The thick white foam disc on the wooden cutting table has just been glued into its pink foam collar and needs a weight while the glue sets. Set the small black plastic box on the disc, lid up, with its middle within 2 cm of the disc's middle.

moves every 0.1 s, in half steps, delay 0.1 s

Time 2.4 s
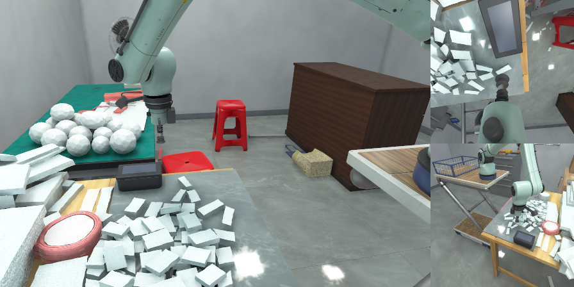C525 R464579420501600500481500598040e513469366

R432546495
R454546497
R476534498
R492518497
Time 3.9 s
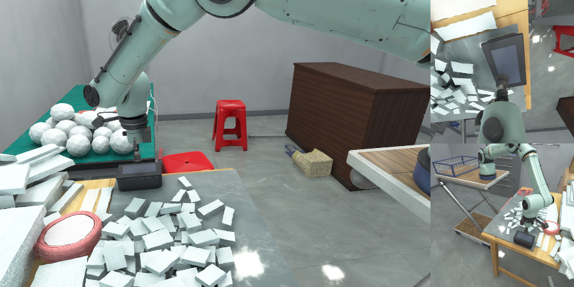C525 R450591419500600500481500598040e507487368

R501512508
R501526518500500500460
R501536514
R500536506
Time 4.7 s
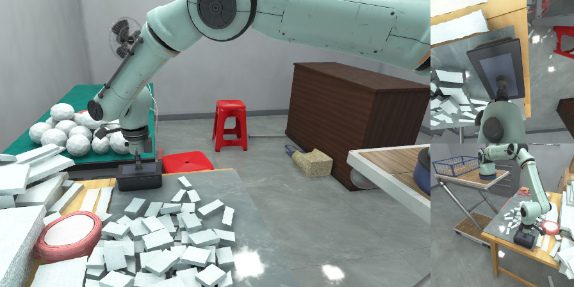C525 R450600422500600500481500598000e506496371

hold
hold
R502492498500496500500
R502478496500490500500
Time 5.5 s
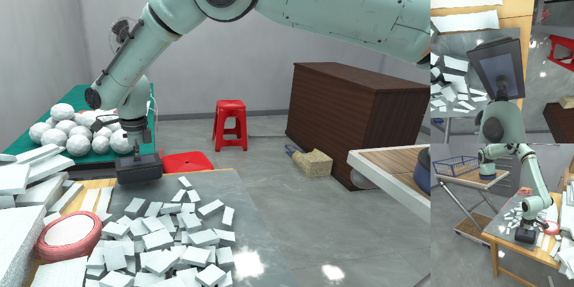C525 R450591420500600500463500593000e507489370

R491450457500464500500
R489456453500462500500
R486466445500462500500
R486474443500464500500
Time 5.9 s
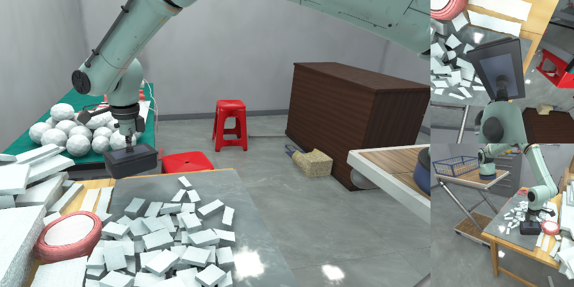C525 R448581411500600500438500578000e508479364

R482480441500464500500
R480484440500462500500
R480488440500462500500
R478494440500464500500
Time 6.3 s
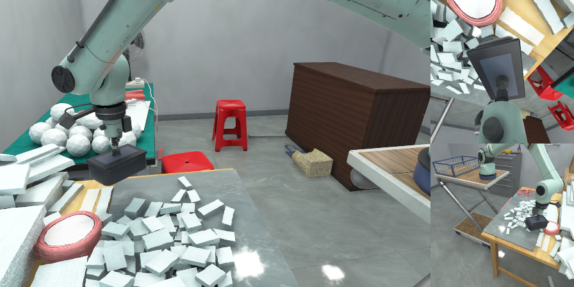C525 R444577398500600500418500558000e509474358

R476498440500464500500
R474500440500462502500
R472502442500462502500
R472506444500464500500
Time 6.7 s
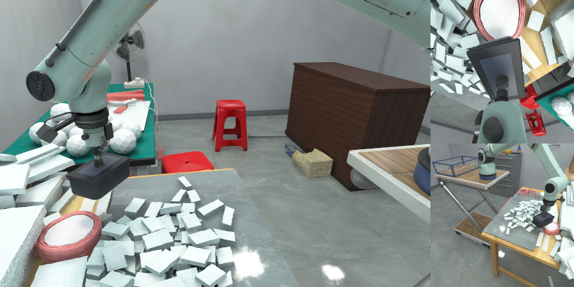C525 R438577385500600500405500532000e508474353

R472512446500464500500
R472518448500464500500
R471524452500464500500
R473530456500464502500
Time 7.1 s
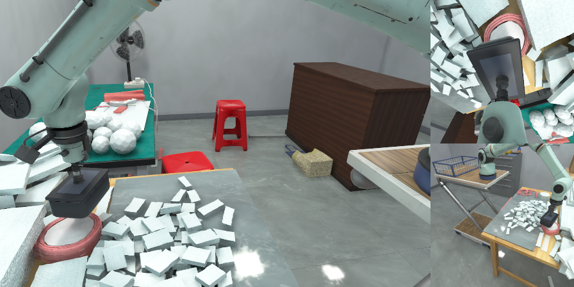C525 R432581373500600500400500505000e506478349

R478532470500468502500
R485530483500474500500
R492520493500484500500
R498508498
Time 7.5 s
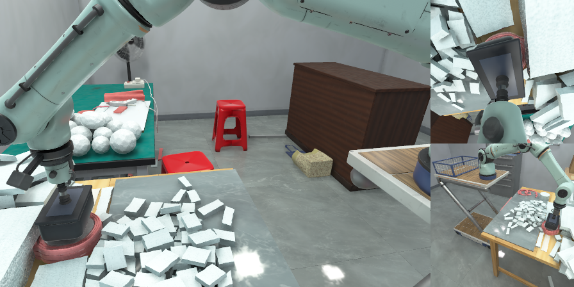C525 R427588367500600500402500482000e503486348

R502502500500498500500
hold
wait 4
R502498502
hold
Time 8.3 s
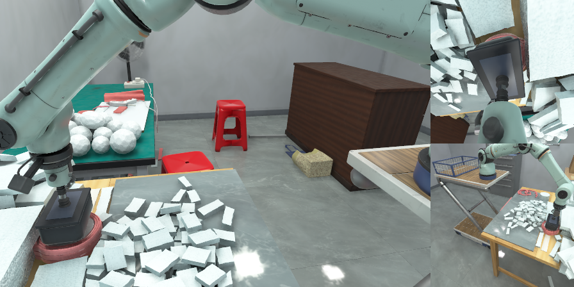C525 R427589367500600500402500481000e503487348

hold
hold
R500500498
R500504498
R502508500
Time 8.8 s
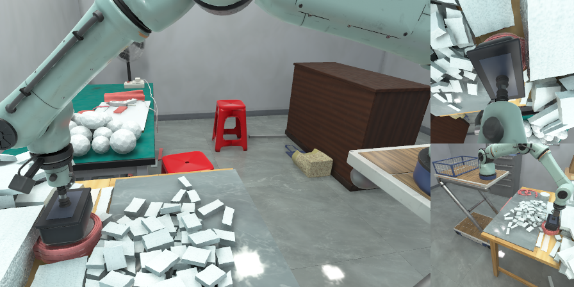C525 R427590367500600500402500481000e503488348

R502508500
R502506500
R502506500
R502508500
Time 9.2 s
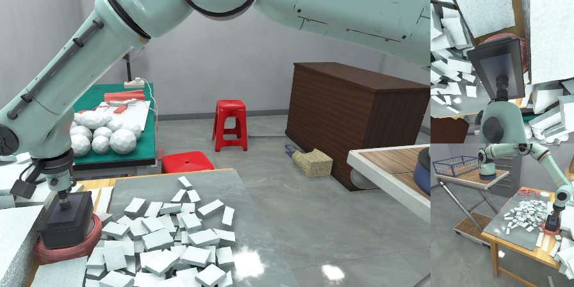C525 R427592367500600500402500481000e502489348

R502508500
R502508498
R502496500
hold
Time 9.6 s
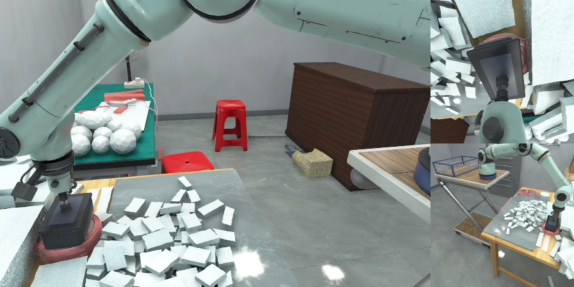C525 R427593367500600500402500481000e502490348

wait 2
R502498498
hold
R502498498500500500530
hold
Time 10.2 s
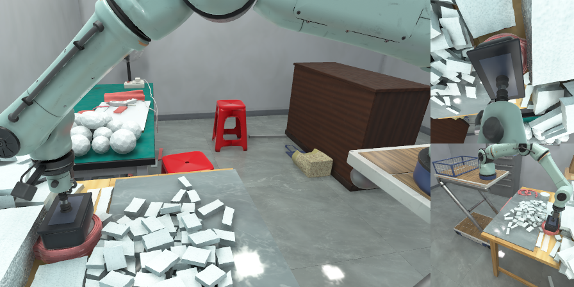C525 R427593367500600500402500481000e502490348

hold
hold
R502492500
R502484500
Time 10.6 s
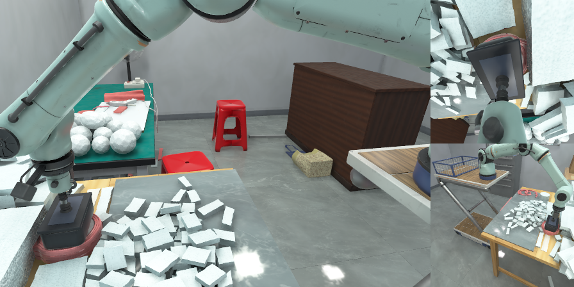C525 R427593367500600500402500481040e502490348

R502468500
R502442498
R502420498
R502406500
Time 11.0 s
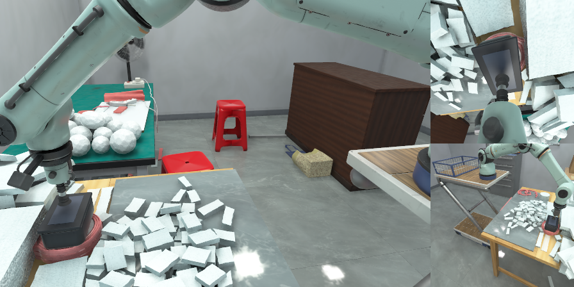C525 R427586367500600500402500481040e504485348

R502410500
R502436498
R502462498
hold
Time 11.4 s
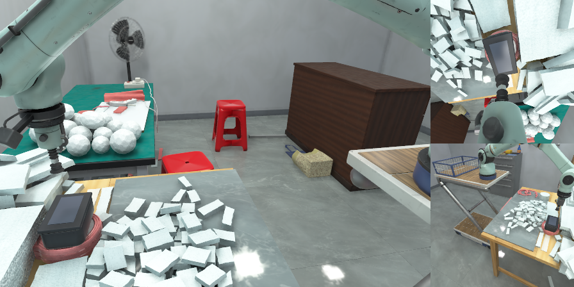C525 R427569367500600500402500481040e508474348

hold
hold
hold
hold
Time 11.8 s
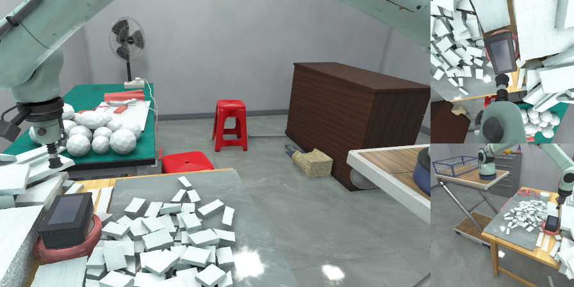C525 R427567367500600500402500481040e508473348

hold
hold
hold
hold
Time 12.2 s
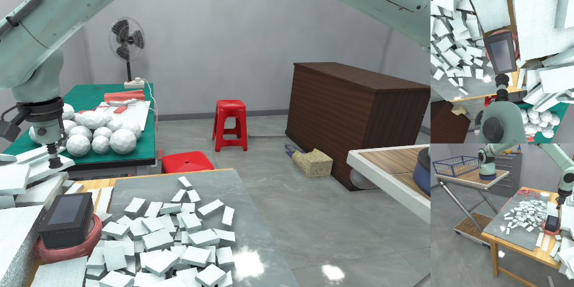C525 R427567367500600500402500481040e508473348

hold
hold
hold
hold
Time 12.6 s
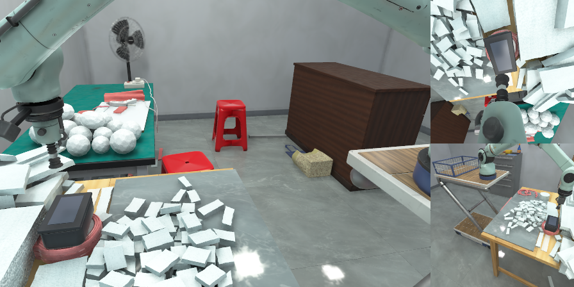C525 R427567367500600500402500481040e508473348

done
